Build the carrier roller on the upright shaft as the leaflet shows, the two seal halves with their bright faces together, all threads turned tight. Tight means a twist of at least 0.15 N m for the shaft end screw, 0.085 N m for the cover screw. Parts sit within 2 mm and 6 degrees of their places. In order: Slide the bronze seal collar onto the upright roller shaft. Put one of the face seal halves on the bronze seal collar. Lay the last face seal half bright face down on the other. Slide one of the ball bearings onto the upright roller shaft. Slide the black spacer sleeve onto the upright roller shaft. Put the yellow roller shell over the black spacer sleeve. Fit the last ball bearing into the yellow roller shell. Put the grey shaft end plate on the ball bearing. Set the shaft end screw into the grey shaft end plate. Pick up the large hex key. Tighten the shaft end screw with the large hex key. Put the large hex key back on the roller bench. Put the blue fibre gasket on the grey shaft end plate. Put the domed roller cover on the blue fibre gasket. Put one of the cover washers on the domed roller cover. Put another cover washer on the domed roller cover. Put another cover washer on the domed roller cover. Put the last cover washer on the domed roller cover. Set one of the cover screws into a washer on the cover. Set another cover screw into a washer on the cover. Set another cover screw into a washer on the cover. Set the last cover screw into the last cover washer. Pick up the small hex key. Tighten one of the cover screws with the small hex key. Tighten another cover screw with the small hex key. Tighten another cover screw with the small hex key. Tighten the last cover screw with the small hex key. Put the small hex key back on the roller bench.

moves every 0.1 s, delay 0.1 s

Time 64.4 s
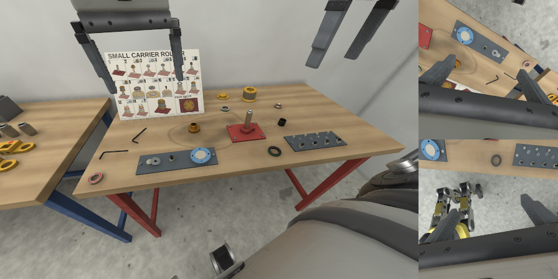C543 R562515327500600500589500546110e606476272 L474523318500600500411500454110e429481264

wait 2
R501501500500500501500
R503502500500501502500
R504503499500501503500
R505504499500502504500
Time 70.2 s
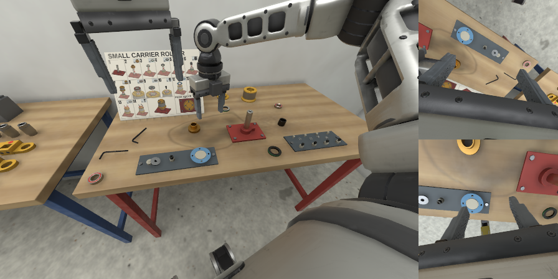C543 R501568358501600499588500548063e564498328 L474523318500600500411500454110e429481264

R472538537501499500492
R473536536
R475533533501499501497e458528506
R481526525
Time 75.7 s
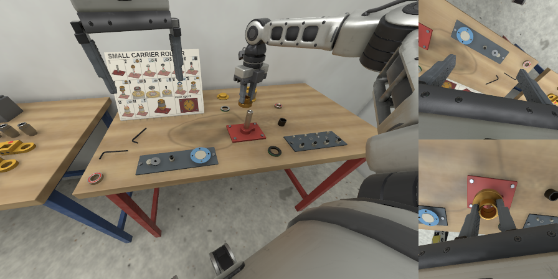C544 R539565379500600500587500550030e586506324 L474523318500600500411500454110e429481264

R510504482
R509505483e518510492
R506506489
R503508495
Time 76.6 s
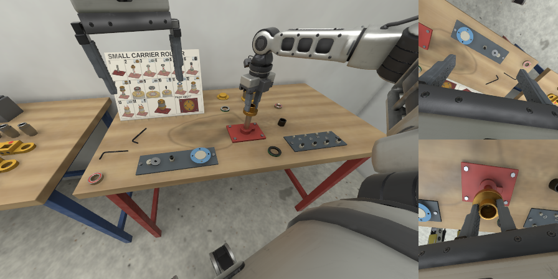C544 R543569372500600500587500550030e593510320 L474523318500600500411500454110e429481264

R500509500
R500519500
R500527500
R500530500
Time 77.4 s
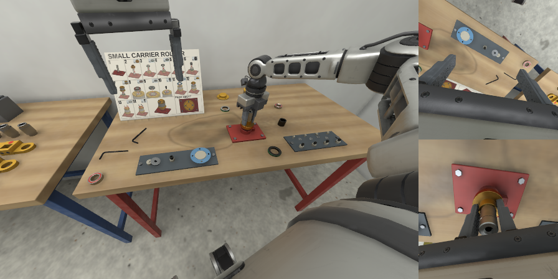C544 R543588372500600500587500550030e592516322 L474523318500600500411500454110e429481264

R500504500
hold
hold
R500501500500500500513
hold
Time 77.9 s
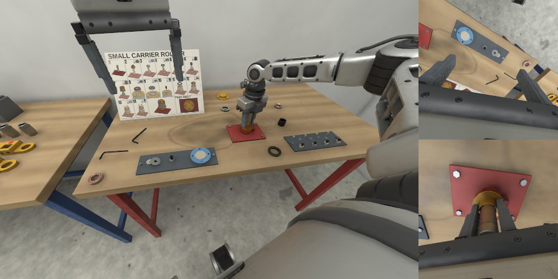C543 R543589372500600500587500550032e592516322 L474523318500600500411500454110e429481264

hold
hold
R500494500
R500483500e501493498
R496480509502501501500e497491500
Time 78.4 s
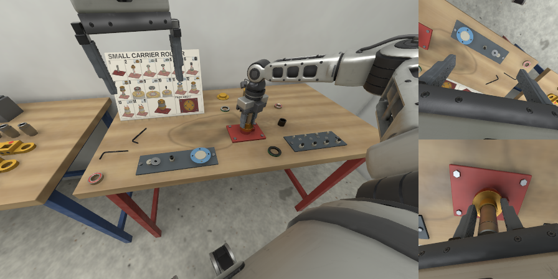C544 R543587372500600500587500550043e593515322 L474523318500600500411500454110e429481264

R490488525507503503500e490493505
R484496542511505505500
R480498554514505507500
R477499560516506508505
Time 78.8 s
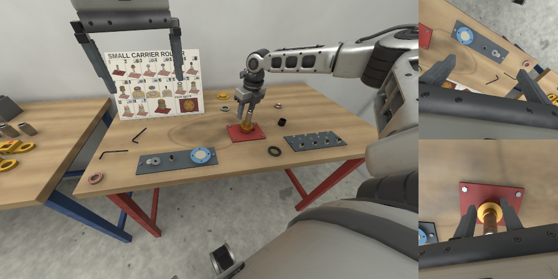C543 R538582385495599511589499545043e586514326 L474523318500600500411500454110e429481264

R476502562517506508500
R477508560517506507514e466512515
R479515557517505507500e465516513
R484518546514504505507
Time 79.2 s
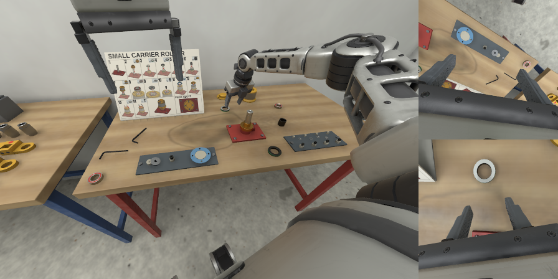C543 R528585410486593535593500537059e571520332 L474523318500600500411500454110e429481264

R489518532510503503500
R494512518506502502500
R498506507503501501500
R500501502
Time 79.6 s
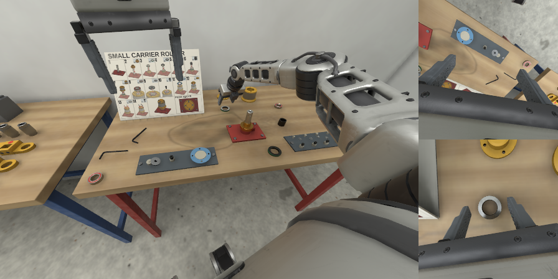C544 R524591422484587546594500534066e564525334 L474523318500600500411500454110e429481264

hold
hold
R499510500
R499519500
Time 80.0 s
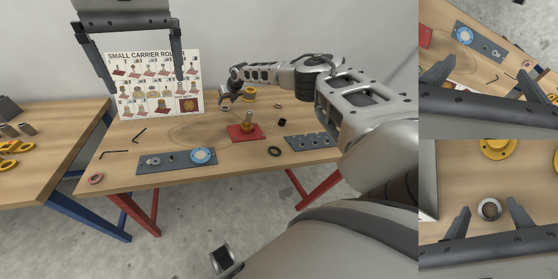C543 R524592422484587547594500533066e563526334 L474523318500600500411500454110e429481264

R499522499
R500518500
R500510500
hold
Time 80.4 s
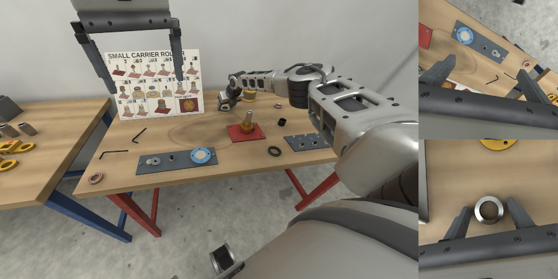C543 R524599423483587547594500533066e562530334 L474523318500600500411500454110e429481264

R500504500500500500460
R500504500500500500460
R500504500500500500460
R500504500499500500490
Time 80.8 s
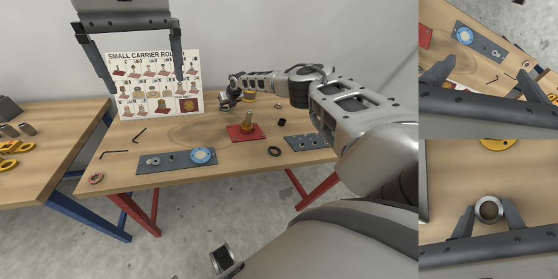C543 R524599423483586548594500533049e562530334 L474523318500600500411500454110e429481264

R500504500499500499490
R500504500500500500490
R500504500500500500500
hold
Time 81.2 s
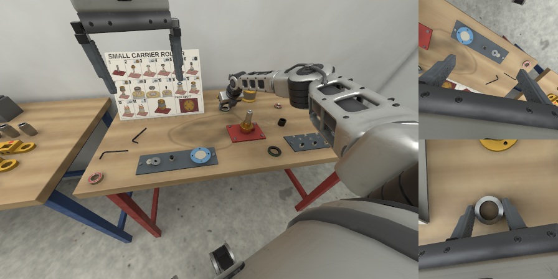C543 R524599423483586548594500533049e562530334 L474523318500600500411500454110e429481264

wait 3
R500498500
R500490498
R499480491
R498473481e523473495
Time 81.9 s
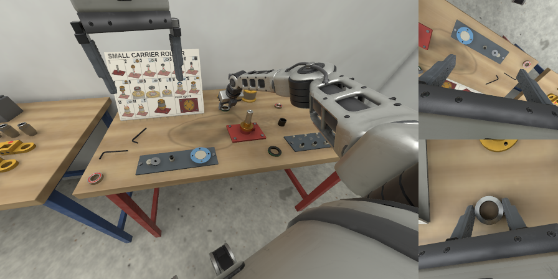C544 R524596421484587547594500533049e565527333 L474523318500600500411500454110e429481264

R498467471e530468492
R500463465e534467487
R504462461
R508465458
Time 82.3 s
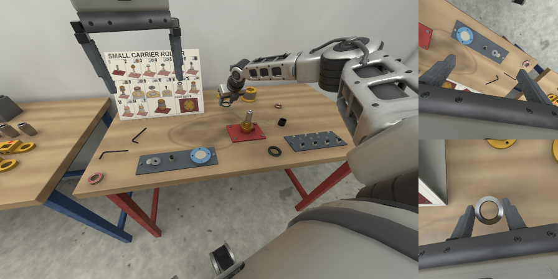C544 R523582409483586548594500533049e579514328 L474523318500600500411500454110e429481264

R515470457e543495477
R522474458
R528481461500500500500
R529488465
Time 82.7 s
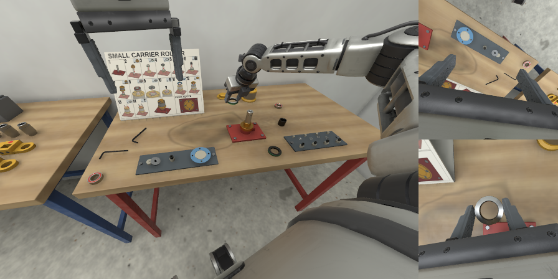C544 R531569391483586548594500533049e598513318 L474523318500600500411500454110e429481264

R525494473
R518497483
R509498492
hold
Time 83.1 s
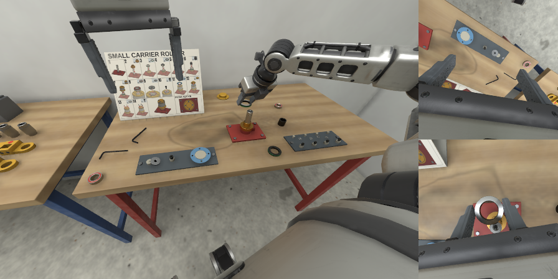C543 R540567381483586548594500533049e606517310 L474523318500600500411500454110e429481264

hold
hold
R504503490
R507506481
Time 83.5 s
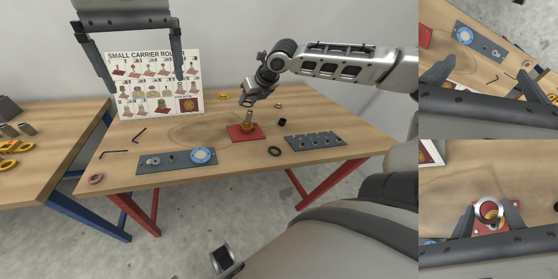C544 R541567379484586548594500533049e608518309 L474523318500600500411500454110e429481264

R506508482
R504511489
R502513495
R501513498
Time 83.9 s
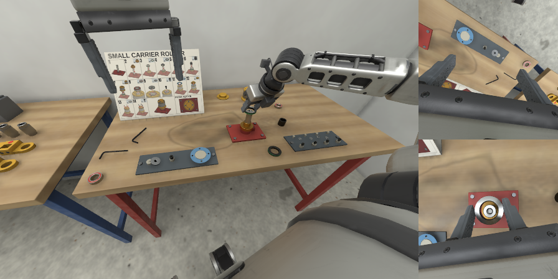C544 R543572374483586548594500533049e611521306 L474523318500600500411500454110e429481264

R500512499
R500512500
R500512500
R500512500
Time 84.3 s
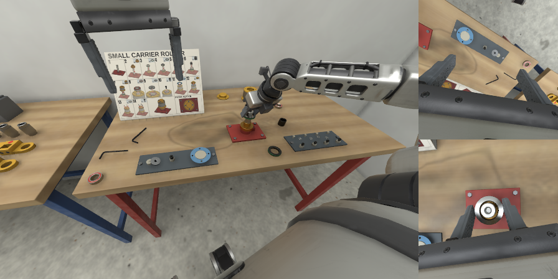C543 R543577374483586548594500533049e611522306 L474523318500600500411500454110e429481264

R500512500
R500512500
R500511500
R500510500
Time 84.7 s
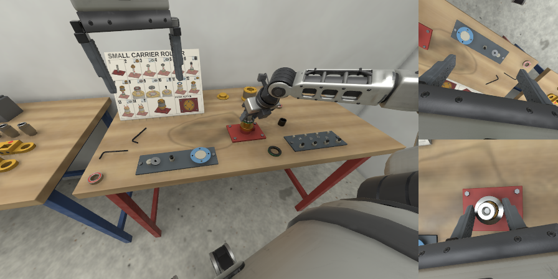C543 R543582374483586548594500533049e610522307 L474523318500600500411500454110e429481264

R500506500
hold
hold
hold
R500504500
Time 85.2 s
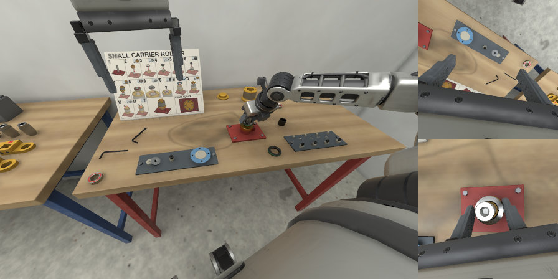C543 R543584374483586548594500533049e610522307 L474523318500600500411500454110e429481264

R500509500
R500510500
R500507500
hold
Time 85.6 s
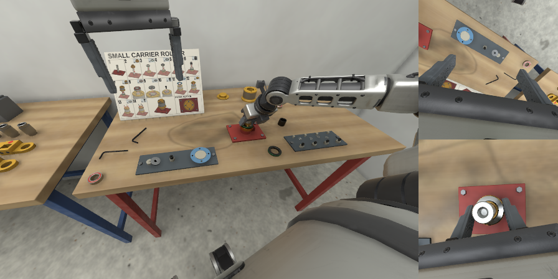C543 R543587374483586548594500533049e610523308 L474523318500600500411500454110e429481264

hold
R500501499
hold
R500501500500500500512
R500501500
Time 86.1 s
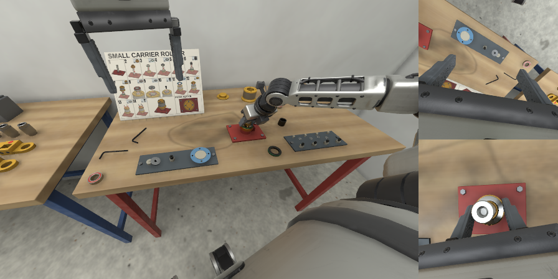C543 R543587374483586548594500533051e610523308 L474523318500600500411500454110e429481264

hold
hold
R500498500
R500492500
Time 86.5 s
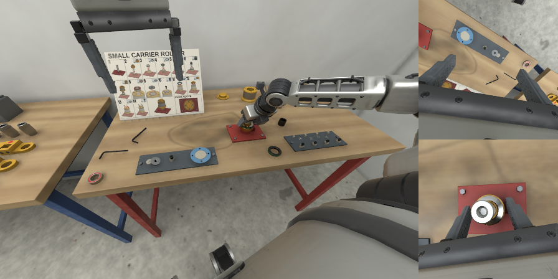C543 R543588373483586548594500533061e610523307 L474523318500600500411500454110e429481264

R501487498498500499500
R509496486489500496500
R518508471480500493503
R528513460477500492500
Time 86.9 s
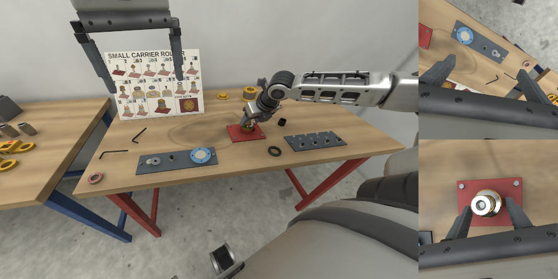C543 R547586367488593534594500533064e610523307 L474523318500600500411500454110e429481264

R535512455477500492500
R538509455481500494500
R537507460485500495500
R530506470489500496500
